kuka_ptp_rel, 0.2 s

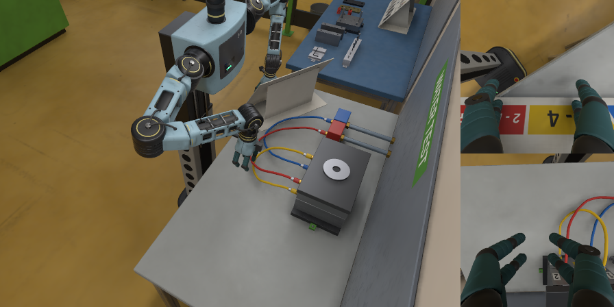R joints 63 85 -74 139 82 -86 -34, 313 -276 1081, -4 0 -100, 3 100 0, 35, tips 19 -26 131, 19 26 131, -19 25 131, -19 -26 131. L joints 55 90 -130 127 30 -45 -57, 127 365 852, -9 6 -99, 56 83 0, 112, tips 19 67 131, 19 -66 131, -19 -66 131, -19 66 131. Torso joints 862. Base. Camera 610 -926 1981, -31 56 -77, 88 47 -1

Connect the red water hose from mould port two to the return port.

R: GRIP(34.4)
L: PTP_REL {A1 0.48, A2 -2.00, A3 1.01, A4 -0.03, A5 1.40, A6 -0.89, A7 1.59}
